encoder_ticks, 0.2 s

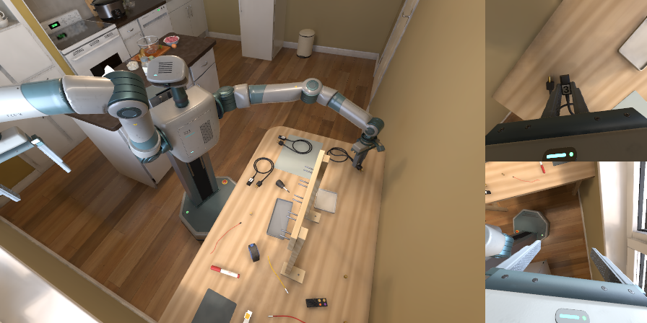R joints 148 -3 66 98 28 98 67, 175 -552 572, 0 0 -100, 0 -100 0, 128. L joints 99 48 -119 50 111 -73 -20, 727 573 88, 6 -1 -100, -32 -95 -1, 23. Torso joints 670. Base. Camera 869 -348 1072, -49 40 -78, 69 72 -7
3733,2010,2800,3167,2366,3160,2809,128,3170,2589,689,2615,3307,1217,1815,23,670,0,0,2048

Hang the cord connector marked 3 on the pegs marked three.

3733,2010,2800,3167,2366,3160,2809,128,3240,2621,693,2668,3300,1200,1834,0,670,0,0,2048
